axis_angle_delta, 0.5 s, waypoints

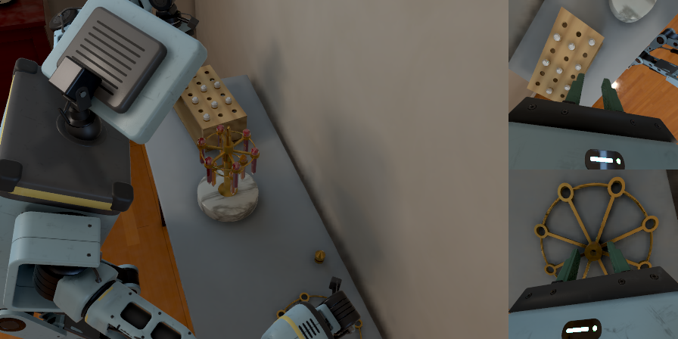R 598 -302 27, 2 26 -97, 99 -12 -1, 50. L 342 481 282, 15 -21 -97, -82 -58 0, 33. Base. Camera 282 -807 1220, 16 65 -74, 98 -18 5

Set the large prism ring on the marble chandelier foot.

right position: 0.0 0.0 0.7; rotation: -0.34 -0.32 -0.88 0.1; gripper: 0.0
left position: 0.0 0.0 0.0; rotation: -0.66 -0.16 0.73 0.4
base: 0.0 0.0 0.0
